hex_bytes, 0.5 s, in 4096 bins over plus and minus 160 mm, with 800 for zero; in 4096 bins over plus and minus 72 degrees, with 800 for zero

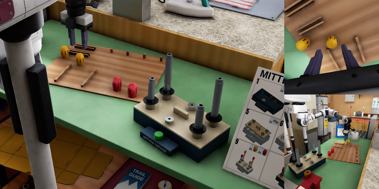R -222 672 1320, 0 100 0, 86 0 -51, 45. Base. Camera 768, 1 56 83, 100 -2 0

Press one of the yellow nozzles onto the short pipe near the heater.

7FC8048E4800800800967800800800
